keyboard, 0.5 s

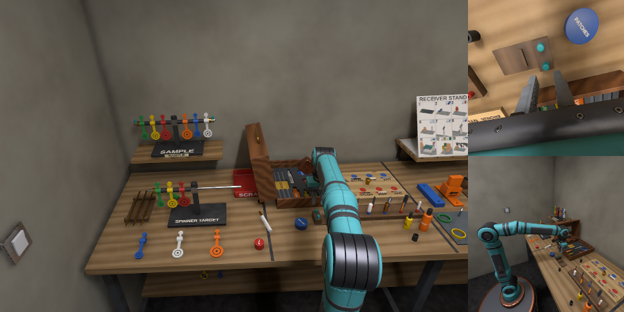R 331 845 995, 0 100 0, -100 0 0, 25. Base. Camera 939, -2 52 86, 100 4 0

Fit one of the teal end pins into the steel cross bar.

> a1 s1
